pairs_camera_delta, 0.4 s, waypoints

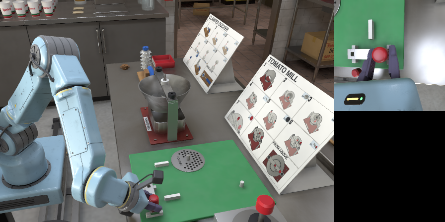R -28 247 754, 67 44 60, 38 49 -79, 27. Base. Camera 660, 0 -85 -53

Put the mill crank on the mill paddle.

position x=+0 y=-5 z=-3 rotation rx=+0.5 ry=+0.0 rz=+0.0 grip=-12 | base forward=+0 left=+0 turn_left=+0.0
